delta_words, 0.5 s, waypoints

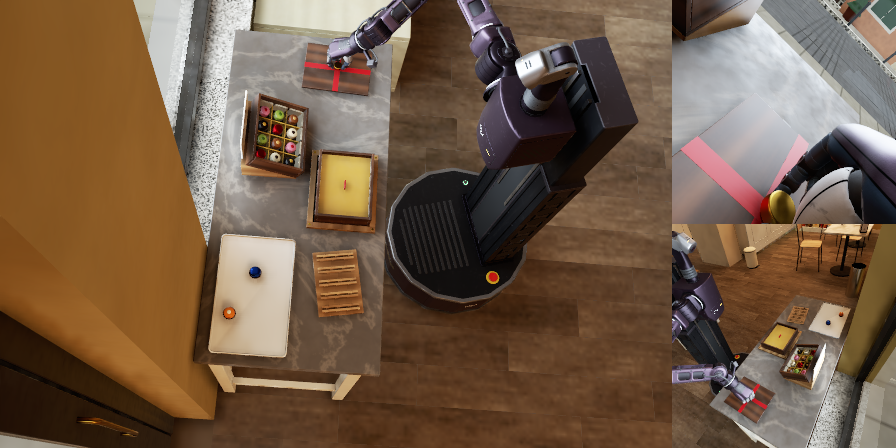R 144 1837 1153, 0 100 0, -100 0 6, 10, tips 13 23 104, 13 53 105, 6 37 59, -8 33 52, -17 33 47. Base. Camera 2683, 7 94 34, 100 -8 0

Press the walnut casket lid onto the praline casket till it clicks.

R left 1 up 22 close 10t501513496i502487496m500500495r500500497l500500497 B500500500
